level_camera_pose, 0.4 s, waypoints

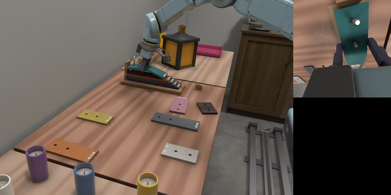R 2 374 1042, -23 97 8, 34 0 94, 56. Base. Camera 459, 2 44 90, 100 -5 0
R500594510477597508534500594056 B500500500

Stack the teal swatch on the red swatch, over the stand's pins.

R501599510477597508534500594052
